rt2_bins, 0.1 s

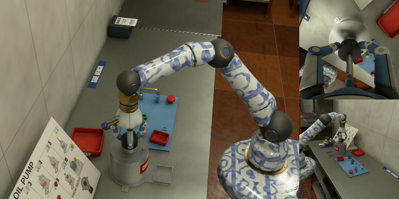R 559 124 170, 0 0 -100, 25 -97 0, 51, tips 0 -32 146, 30 17 146, -29 17 146. Base. Camera 374 1039 1159, 10 -75 -65, -99 -15 2

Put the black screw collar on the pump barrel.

0 128 128 128 128 128 93 191 128 122 131 137 133 133 120 133 133 128 128 128
